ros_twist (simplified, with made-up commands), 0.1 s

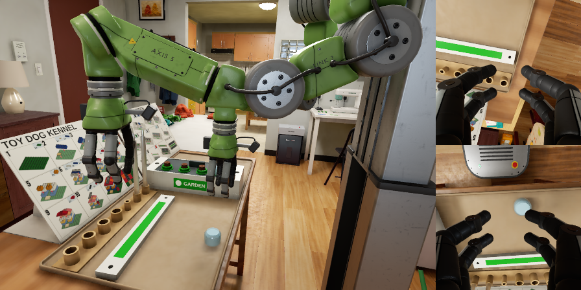R 277 77 151, 0 0 -100, 1 100 0, 45, tips 19 -31 146, 18 30 146, -18 31 147, -18 -31 147. L 458 273 249, 0 0 -100, -22 98 0, 32, tips 19 24 147, 18 -24 147, -18 -24 147, -18 24 147. Base. Camera 146 677 453, 23 -93 -29, -97 -25 3

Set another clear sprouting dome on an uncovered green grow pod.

right_twist: {linear: {x: 0.014, y: -0.020, z: -0.064}, angular: {x: 0.00, y: 0.00, z: 0.00}}
right_gripper: {position: 0.045}
right_thumb: {thumb_x: 0.000, thumb_y: 0.000, thumb_z: 0.000}
right_index: {index_x: 0.000, index_y: 0.000, index_z: 0.000}
right_middle: {middle_x: 0.000, middle_y: 0.000, middle_z: 0.000}
right_ring: {ring_x: 0.000, ring_y: 0.000, ring_z: 0.000}
left_twist: {linear: {x: 0.001, y: -0.003, z: 0.001}, angular: {x: 0.00, y: 0.00, z: 0.00}}
left_gripper: {position: 0.032}
left_thumb: {thumb_x: 0.000, thumb_y: 0.000, thumb_z: 0.000}
left_index: {index_x: 0.000, index_y: 0.000, index_z: 0.000}
left_middle: {middle_x: 0.000, middle_y: 0.000, middle_z: 0.000}
left_ring: {ring_x: 0.000, ring_y: 0.000, ring_z: 0.000}
cmd_vel: {linear: {x: 0.000, y: 0.000}, angular: {z: 0.00}}
